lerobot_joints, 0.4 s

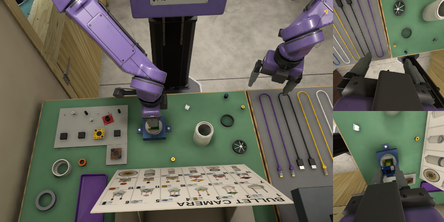R joints 129 17 37 101 -34 -62 -22, 492 -110 104, 0 0 -100, 100 0 0, 36. L joints 145 52 35 119 -42 -84 48, 440 253 174, 0 0 -100, -39 -92 0, 94. Torso joints 766. Base. Camera 833 -86 796, -46 3 -89, 6 100 0
{"right_j1.pos": 129.3, "right_j2.pos": 16.7, "right_j3.pos": 37.1, "right_j4.pos": 100.6, "right_j5.pos": -33.8, "right_j6.pos": -61.6, "right_j7.pos": -22.0, "right_grip.pos": 38, "left_j1.pos": 144.7, "left_j2.pos": 52.3, "left_j3.pos": 34.8, "left_j4.pos": 118.5, "left_j5.pos": -41.9, "left_j6.pos": -83.7, "left_j7.pos": 48.1, "left_grip.pos": 100, "t1.pos": 765.7, "forward.pos": 0.0, "left.pos": 0.0, "turn_left.pos": 0.0}

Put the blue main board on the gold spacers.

{"right_j1.pos": 129.2, "right_j2.pos": 16.6, "right_j3.pos": 36.9, "right_j4.pos": 100.9, "right_j5.pos": -34.1, "right_j6.pos": -61.1, "right_j7.pos": -21.9, "right_grip.pos": 35, "left_j1.pos": 144.6, "left_j2.pos": 52.2, "left_j3.pos": 34.8, "left_j4.pos": 118.4, "left_j5.pos": -41.8, "left_j6.pos": -83.7, "left_j7.pos": 48.0, "left_grip.pos": 100, "t1.pos": 765.7, "forward.pos": 0.0, "left.pos": 0.0, "turn_left.pos": 0.0}
